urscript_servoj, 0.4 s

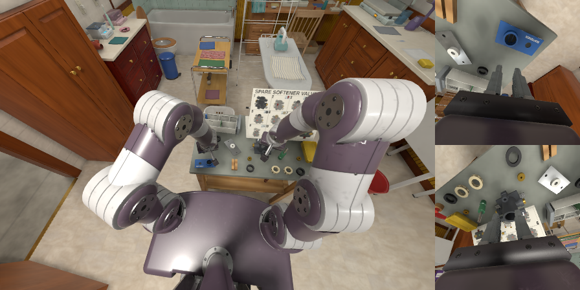R joints -4 10 15 130 -51 9 68, 404 -189 179, 33 -9 -94, 25 97 0, 32. L joints -23 -2 56 104 -58 16 98, 386 110 111, 30 13 -94, -35 94 1, 25. Torso joints 732. Base. Camera 10 8 774, 53 6 -85, 12 -99 0
servoj([-0.0767, 0.1702, 0.2685, 2.2733, -0.8858, 0.1506, 1.1936]) # right
rq_move(168) # right
servoj([-0.3930, -0.0343, 0.9762, 1.8071, -1.0077, 0.2783, 1.7102]) # left
rq_move(187) # left
set_torso([0.732])
set_base([0.000, 0.000, 0.0000])

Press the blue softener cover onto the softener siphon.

servoj([-0.0769, 0.1683, 0.2715, 2.2714, -0.8885, 0.1510, 1.1966]) # right
servoj([-0.4659, -0.1693, 1.1880, 1.7542, -1.0836, 0.3070, 1.9138]) # left
set_base([0.000, 0.000, 0.0002])
